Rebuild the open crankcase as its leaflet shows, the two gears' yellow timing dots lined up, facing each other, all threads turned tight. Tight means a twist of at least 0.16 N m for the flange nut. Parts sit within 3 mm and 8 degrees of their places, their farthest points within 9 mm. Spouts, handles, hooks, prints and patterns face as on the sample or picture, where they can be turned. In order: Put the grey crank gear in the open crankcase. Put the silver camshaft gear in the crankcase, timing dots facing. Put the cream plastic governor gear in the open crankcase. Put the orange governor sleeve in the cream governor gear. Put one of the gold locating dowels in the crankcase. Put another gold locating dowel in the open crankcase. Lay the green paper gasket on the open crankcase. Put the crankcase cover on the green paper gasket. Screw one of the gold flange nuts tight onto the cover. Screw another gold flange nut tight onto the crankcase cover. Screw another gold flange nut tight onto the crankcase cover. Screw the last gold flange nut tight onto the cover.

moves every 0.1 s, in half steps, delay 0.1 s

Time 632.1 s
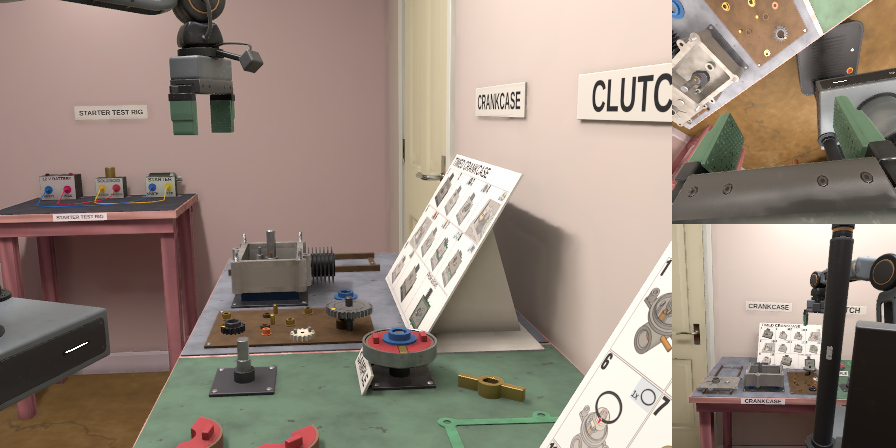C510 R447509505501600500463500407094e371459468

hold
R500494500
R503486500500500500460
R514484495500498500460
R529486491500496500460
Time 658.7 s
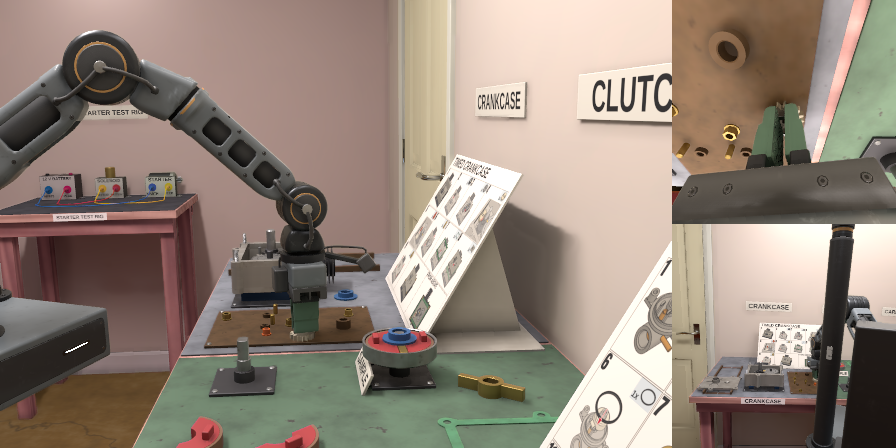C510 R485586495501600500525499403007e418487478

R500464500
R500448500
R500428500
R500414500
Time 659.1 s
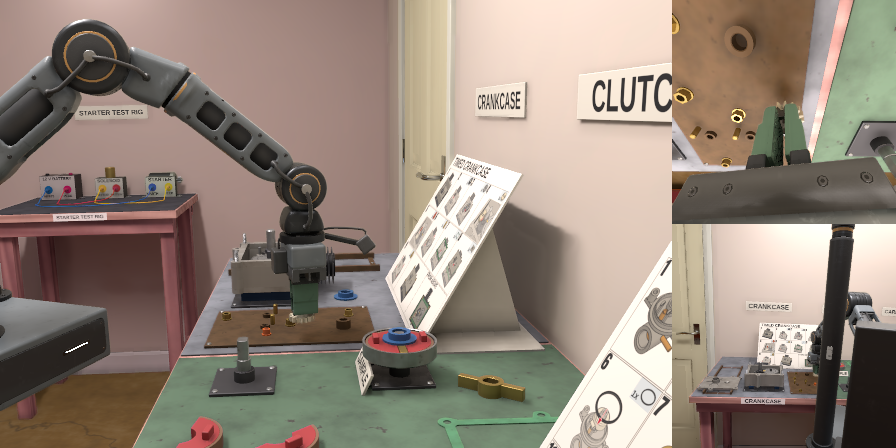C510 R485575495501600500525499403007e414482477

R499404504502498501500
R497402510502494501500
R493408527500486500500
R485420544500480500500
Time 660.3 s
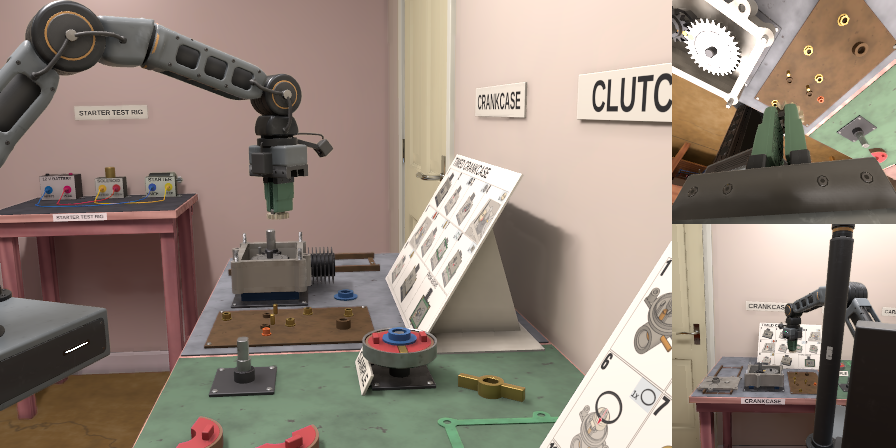C510 R470545539501600499583499444007e402476491

R468500598502452501500
R467500595502454501500
R467500595500454500500
R468500593500456500500
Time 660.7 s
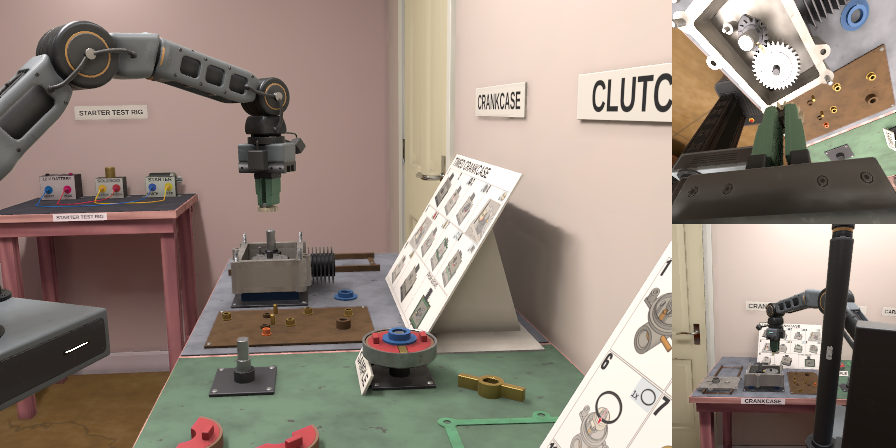C510 R464545557501600499596499474007e402482501

R471502586503460500500
R475504574503464500500
R480516555500474500500
R486534539500482500500
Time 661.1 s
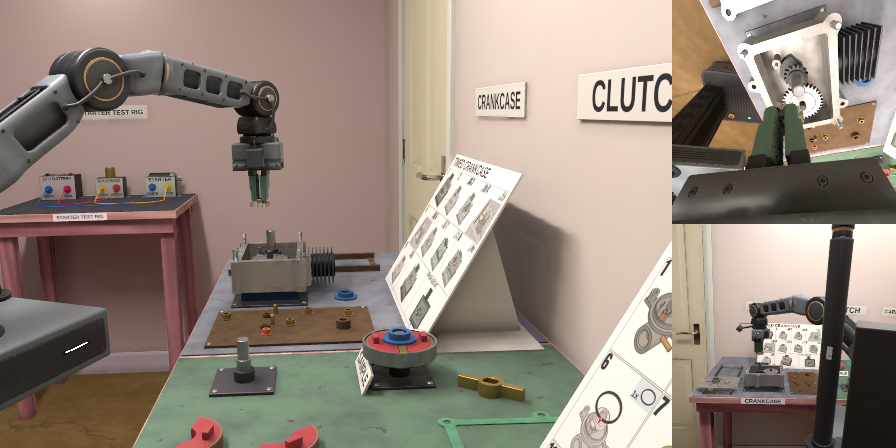C510 R458546574501600500600499500007e402491511

R495552521500490500500
R498564506500496500500
R500560500
R500548500
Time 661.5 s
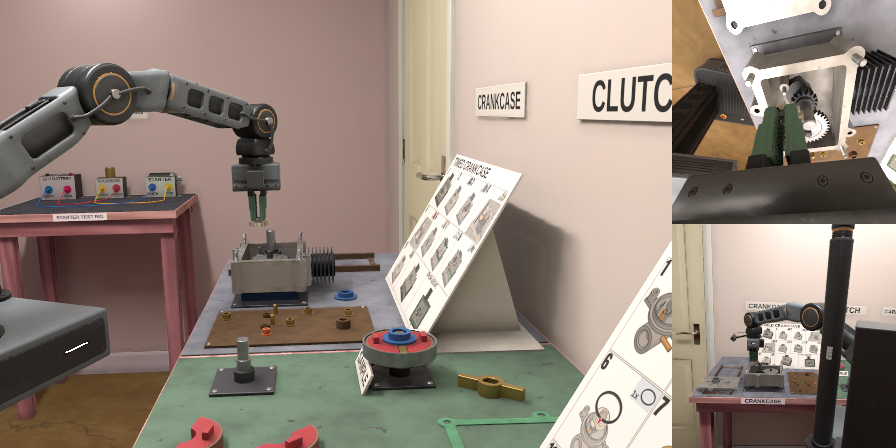C510 R457560577501600500600499505007e403495513

R500534500
R500522500
R498512499
R498508499
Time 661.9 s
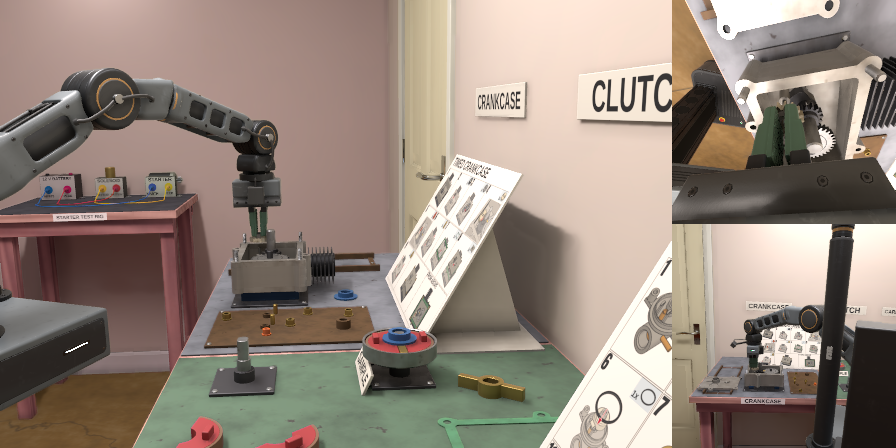C510 R457565577501600500600499505007e403496514

hold
hold
hold
R501504498
R501510498
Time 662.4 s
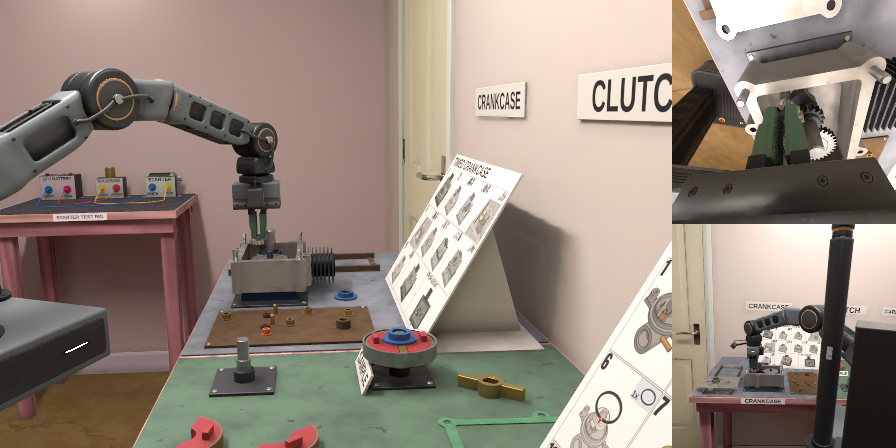C510 R457565577501600500600499505007e403496514

R500514500
R500516500
R500518500
R500518500
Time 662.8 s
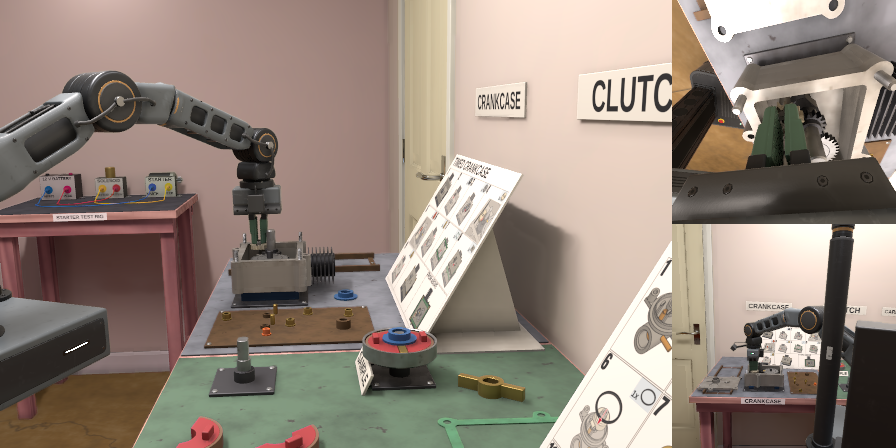C510 R457569577501600500600499505007e404497515

R500516500
R498512499
R498506499
R500504500
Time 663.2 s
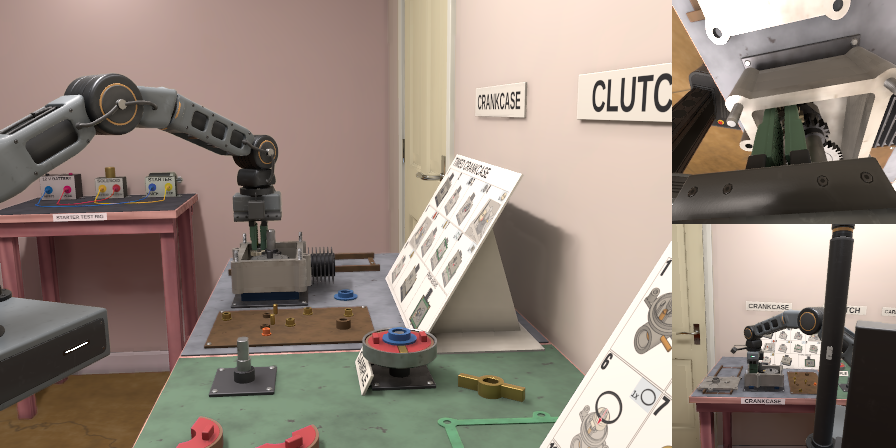C510 R457571577501600500600499505007e404498515

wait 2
R500504500502500501506
hold
R500504500500500500500
hold
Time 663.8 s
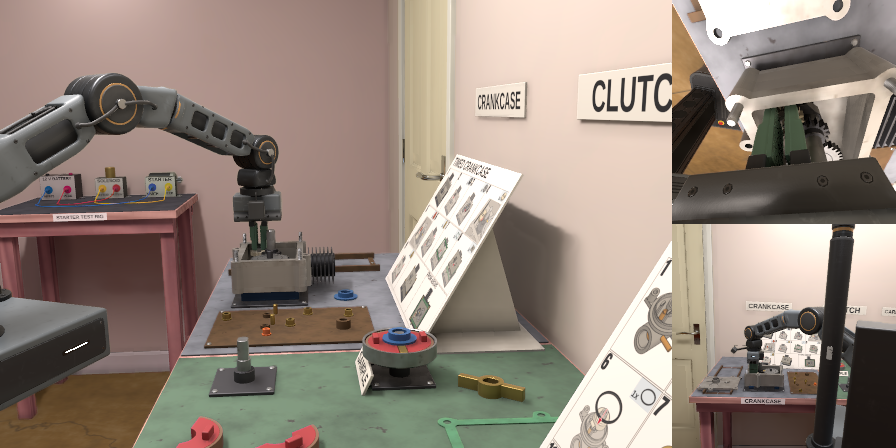C510 R457571577501600501600499505007e404498515

hold
hold
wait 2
R500492500
R500482500
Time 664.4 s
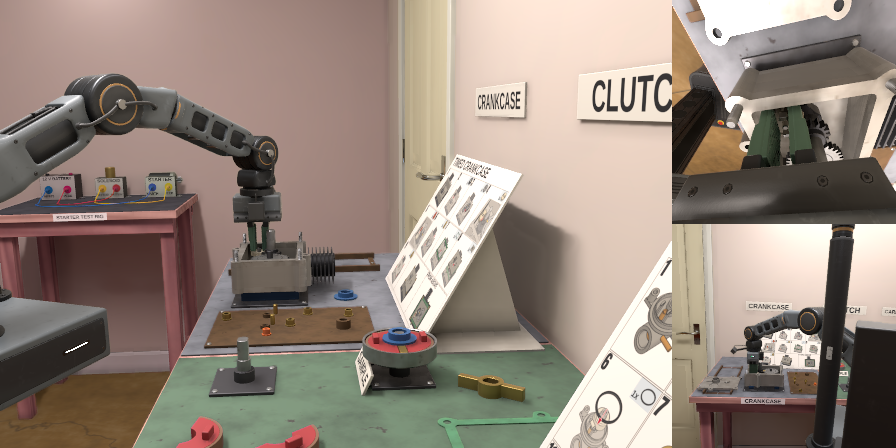C510 R457571577501600500600499505013e404498515

R501462498
R501444498
R501430496
R501422488500500500511
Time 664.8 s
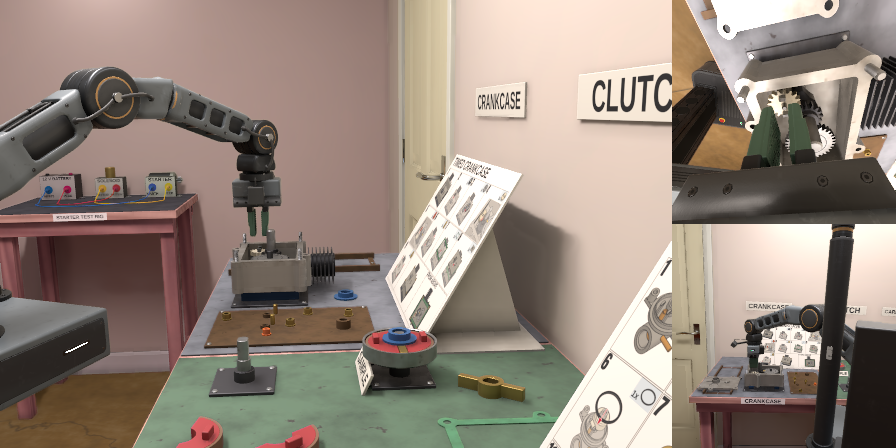C510 R457560576501600500600499505013e403494513

R504430471500498500500
R508450452500496500500
R511472428500496500500
R512488410500494500500
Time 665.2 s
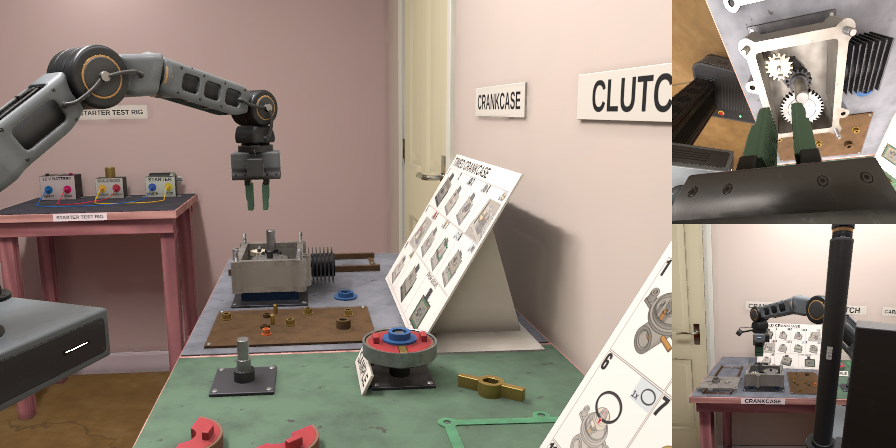C510 R459548566501600501600499507024e401485505

R515496399499494502500
R516500395499494502500
R516500395500492500500
R516500395498492499500
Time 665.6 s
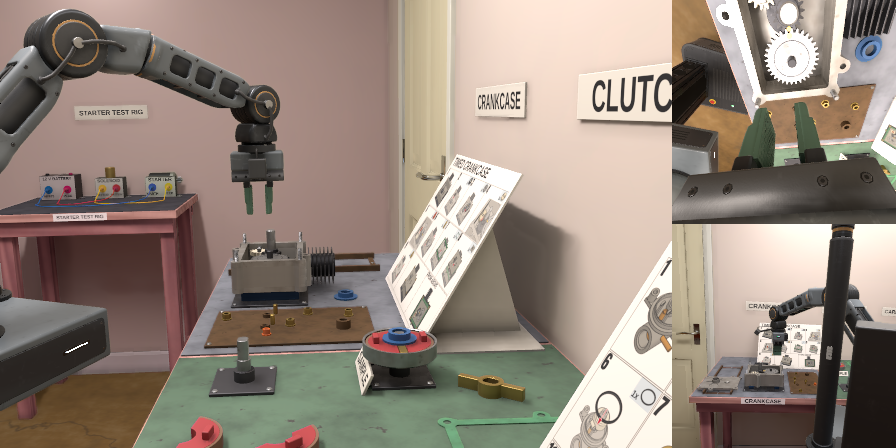C510 R463548540501600501599499513024e398475493

R516500395498494499500
R516500395499494502500
R516504395499494502500
R516512397500494500500
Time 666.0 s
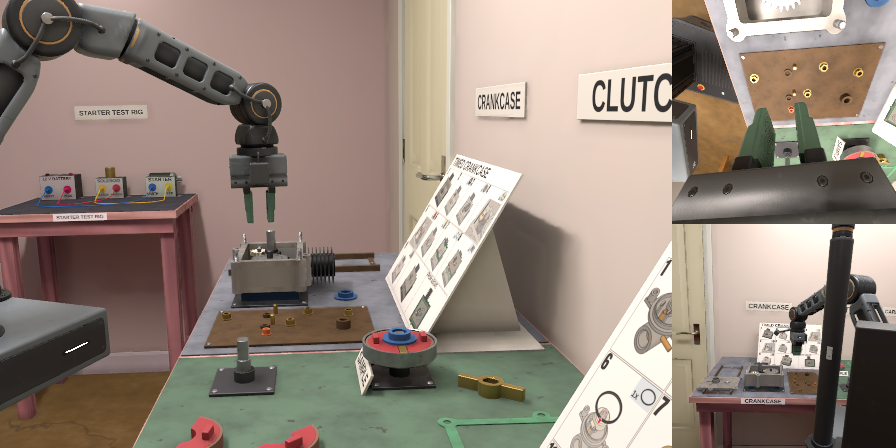C510 R465548520500600501598499517024e396469482

R513528408498494499500
R511544421498494499500
R508558442
R506566462499498502500
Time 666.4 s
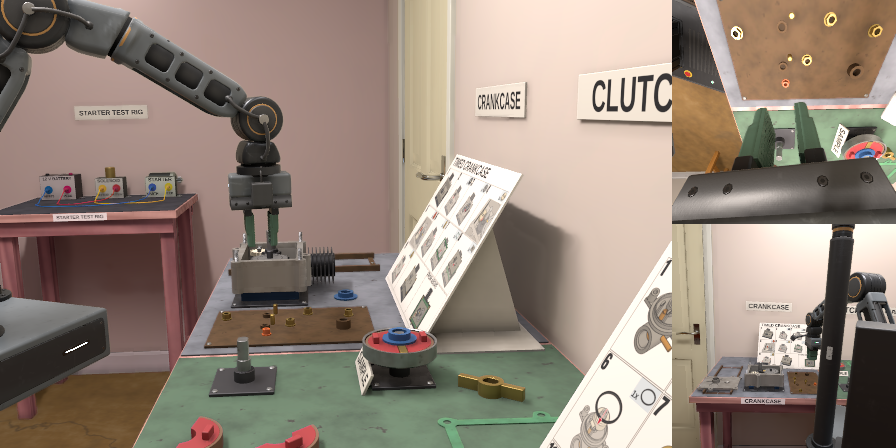C510 R468559501501600500598499521024e397469476

R504574478
R501576488
R499568494
R498554499
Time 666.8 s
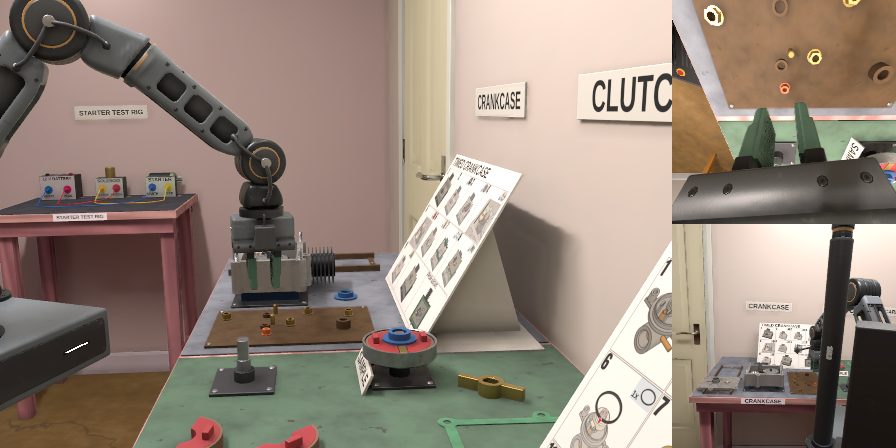C510 R469573499500600500598500522024e404473478

R500540500
R502524501
R500514500
R500508500
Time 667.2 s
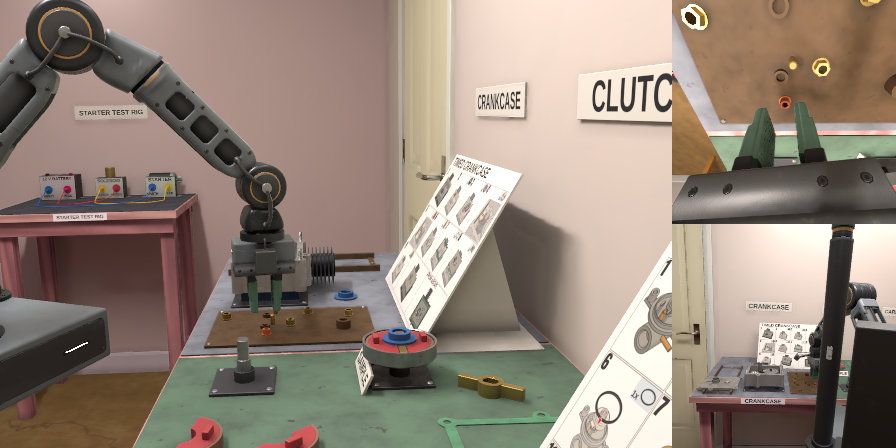C510 R469580499500600500598500522024e407476479

hold
R500502500
hold
hold
R500506500
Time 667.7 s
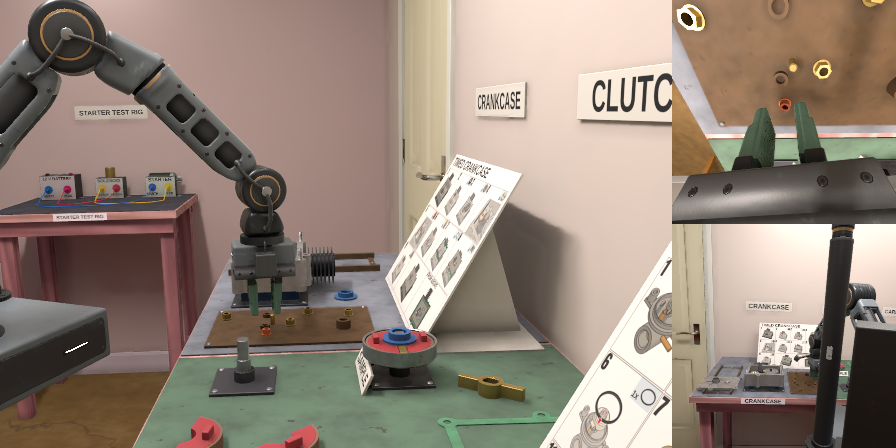C510 R469581499500600500598500522024e407476479

R500512500
R500522500
R500530500
R500528500
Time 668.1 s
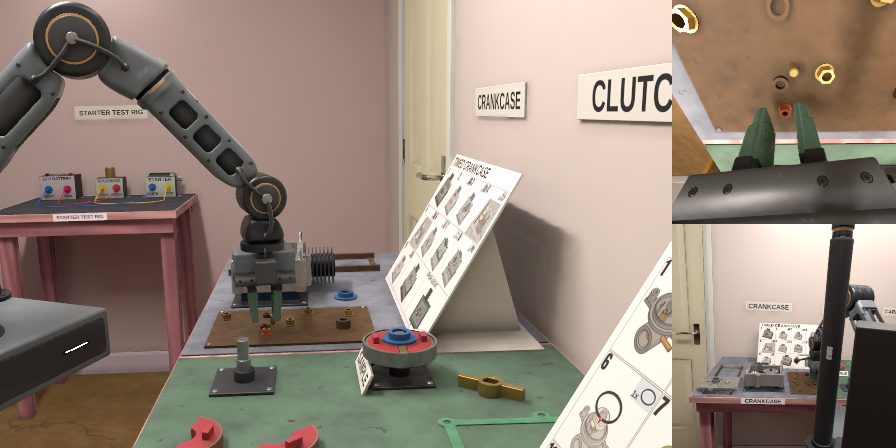C510 R469586499500600500598500522024e410478480

R500522500
R500514500
R500508500
hold
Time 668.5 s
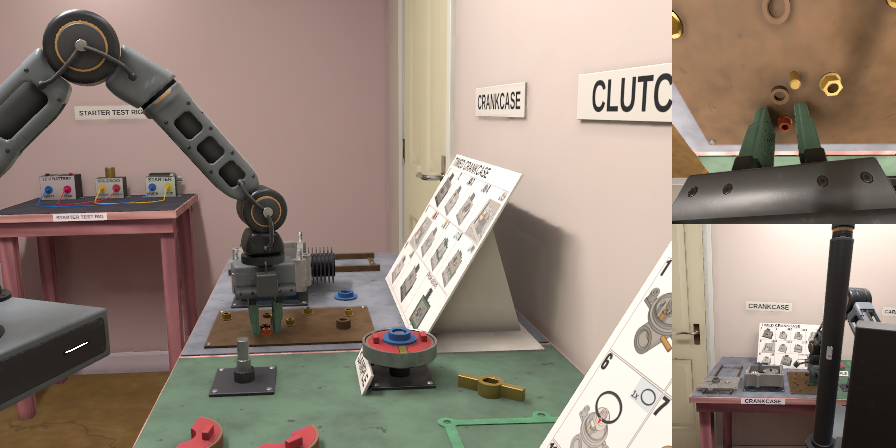C510 R469589499500600500598500522024e411480480

hold
R500498500500500500497
hold
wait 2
R500500500501500498497
